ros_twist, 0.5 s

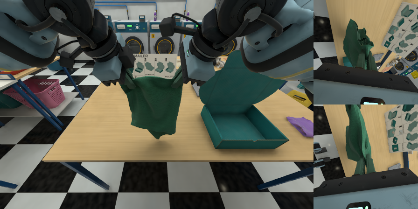R 478 -58 346, 41 30 -86, 90 1 43, 7. L 481 80 343, 42 -22 -88, 90 0 43, 7. Base. Head 0 42. Camera 191 1 513, 74 0 -67, 0 -100 0

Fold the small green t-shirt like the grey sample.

right_twist: {linear: {x: 0.000, y: 0.000, z: 0.000}, angular: {x: 0.00, y: 0.00, z: 0.00}}
right_gripper: {position: 0.006}
left_twist: {linear: {x: 0.000, y: 0.000, z: 0.000}, angular: {x: 0.00, y: 0.00, z: 0.00}}
left_gripper: {position: 0.004}
cmd_vel: {linear: {x: -0.005, y: 0.053}, angular: {z: 0.000}}
head: {pan: 0.00, tilt: 0.00}
